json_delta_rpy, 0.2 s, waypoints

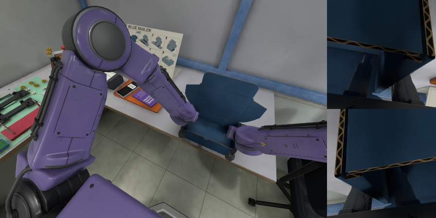R 558 -104 41, 64 0 -77, 0 100 0, 32. L 563 119 43, 64 0 -77, 1 100 0, 32. Base. Camera 122 36 574, 59 31 -75, 46 -89 0

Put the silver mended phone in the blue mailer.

{"right": {"position": {"x": -16.6, "y": -6.4, "z": 62.6}, "rotation": {"roll": 1.7, "pitch": 0.0, "yaw": 0.7}}, "left": {"position": {"x": -16.8, "y": 4.5, "z": 60.1}, "rotation": {"roll": -1.2, "pitch": 0.2, "yaw": 0.0}}}
